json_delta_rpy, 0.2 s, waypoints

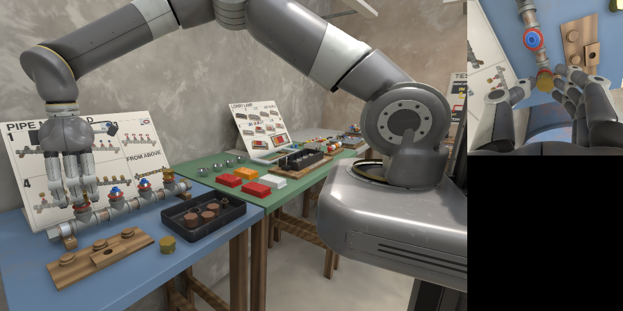R 684 219 966, 0 0 -100, -84 55 0, 31, tips 0 -28 176, 30 26 178, 0 26 179, -30 26 178. Base. Camera 119 510 1199, 45 -85 -27, -88 -47 -1

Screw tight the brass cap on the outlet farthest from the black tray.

{"arm": {"position": {"x": 0.0, "y": 0.2, "z": 0.0}, "rotation": {"roll": 0.0, "pitch": 0.0, "yaw": -6.7}, "grip": 0.09, "thumb": {"thumb_x": 0.0, "thumb_y": 12.6, "thumb_z": -4.5}, "index": {"index_x": 0.0, "index_y": -5.6, "index_z": -1.6}, "middle": {"middle_x": 0.0, "middle_y": -6.1, "middle_z": -2.6}, "ring": {"ring_x": 0.0, "ring_y": -4.7, "ring_z": -1.6}}, "base": {"forward": 0.1, "left": 0.0, "turn_left": 0.0}}
